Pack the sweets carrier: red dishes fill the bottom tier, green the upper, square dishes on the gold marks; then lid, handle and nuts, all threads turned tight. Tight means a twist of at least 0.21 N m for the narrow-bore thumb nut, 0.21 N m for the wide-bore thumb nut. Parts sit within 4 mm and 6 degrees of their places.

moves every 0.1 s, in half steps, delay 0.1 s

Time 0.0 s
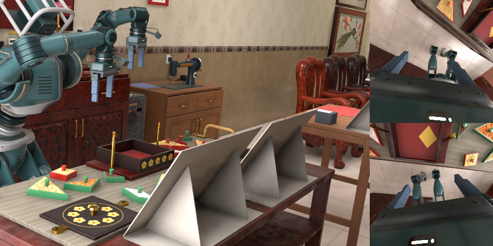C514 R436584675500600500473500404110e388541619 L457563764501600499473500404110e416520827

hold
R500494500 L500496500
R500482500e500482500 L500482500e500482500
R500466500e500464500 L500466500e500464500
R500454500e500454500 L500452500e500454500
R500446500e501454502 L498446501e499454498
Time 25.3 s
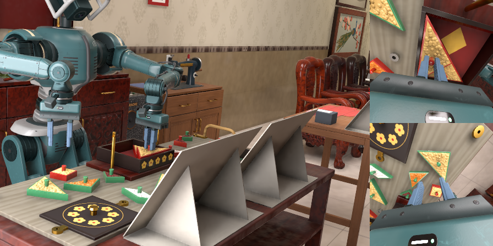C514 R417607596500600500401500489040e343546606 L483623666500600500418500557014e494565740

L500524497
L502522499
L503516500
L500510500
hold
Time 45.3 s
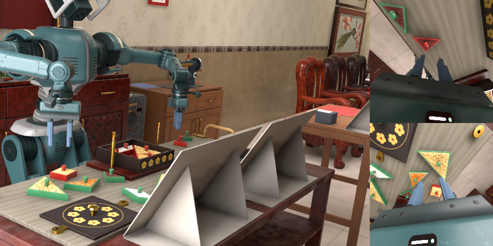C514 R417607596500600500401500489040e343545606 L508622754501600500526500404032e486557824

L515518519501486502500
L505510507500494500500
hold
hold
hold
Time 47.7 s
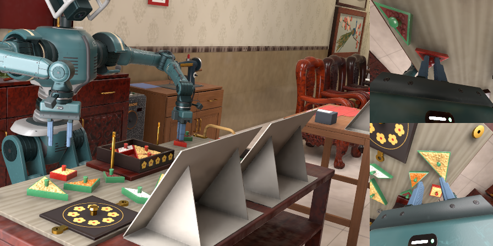C514 R417607596500600500401500489040e343545606 L511635759501600500536500407014e485559826

L500460500
L500426500
L500400500501502502500e495474511
L498382490501508502500e503474500
L490382475500518500500e512480486
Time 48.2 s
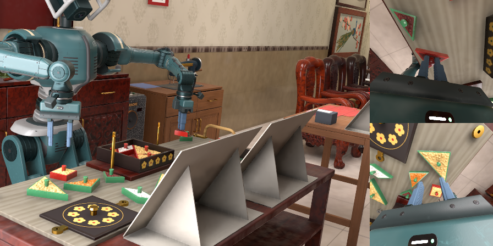C514 R417607596500600500401500489040e343544606 L511620758500600500535499406014e483555828

L478400447502538499500
L467422421502556499500
L460454401501570502500
L456478387500578500500
L452494382500580500500e554498389
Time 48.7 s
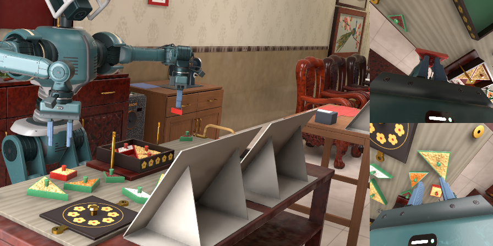C514 R417607596500600500401500489040e343544606 L503596739500600500488500401014e496552810

L452498382500582500500e545494383
L451498381498582501500
L451500381498582501500
L453500384498582501500
L452500382497582500500
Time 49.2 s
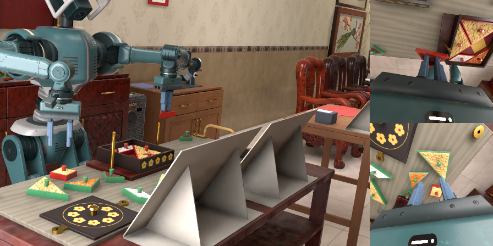C514 R417607596500600500401500489040e343544606 L492596710500600500428500431014e504552783

L453500384497580500500e489494376
L452500382500582500500e477490380
L453502379499584498500e467492379
L454506381497582500500e457498382
L456520387498578501500e450506393
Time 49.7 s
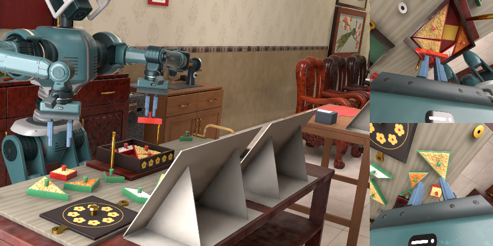C514 R417607596500600500401500489040e343545606 L479596678500600501400500501014e499551749

L459542395498572501500e445514404
L468570420497554500500
L482586449497534500500
L493578476497518500500
L500554493
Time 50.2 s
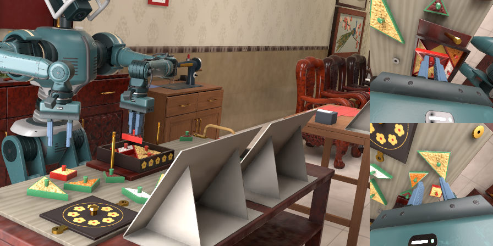C514 R417607596500600500401500489040e343545606 L469609654500600501416499555014e487556727

L503526500
hold
hold
hold
hold
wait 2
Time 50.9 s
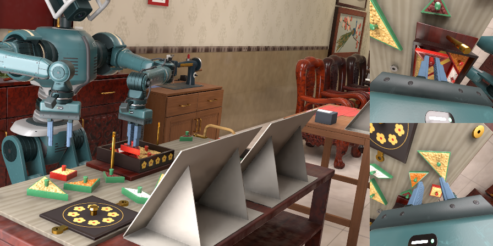C514 R417607596500600500401500489040e343545606 L469617653500600500418500557014e486560726

L502508499
L502516499500502500500
L500526500
L497530500
L497528500
L499524498
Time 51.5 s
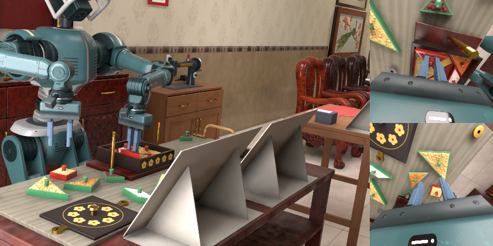C514 R417607596500600500401500489040e343545606 L469622653500600500418500557014e485564726

L502524499
L500524497
L500522497
L500518497
L500510497
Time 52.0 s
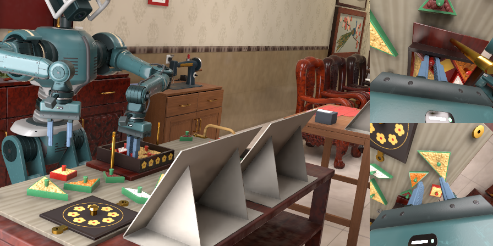C514 R417607596500600500401500489040e343545606 L469629653500600500418500557014e484567726

L499504498
hold
hold
L500502500500500500512
hold
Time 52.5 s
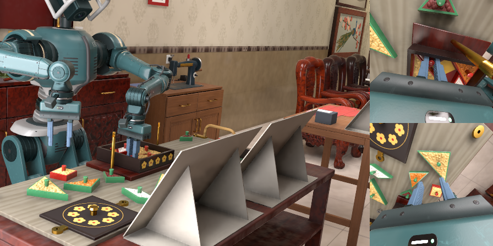C514 R417607596500600500401500489040e343545606 L469630652500600500418500558015e484567725

hold
hold
R499500508500502500492 L501488502
R498500521500506500500 L501472502e506478501
R496500547500510500500 L502442503
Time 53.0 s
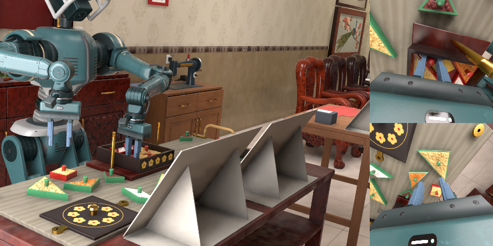C514 R417607597500600500400500490034e343545606 L469628653500600500418500558026e484567726

R494502575500514500500 L506410508
R491512596500518500500 L517394527500500500514
R491528606501522502500 L533400555
R492548593501520502500 L549426581e552464578
R495570567500514500500 L560458600e554478599
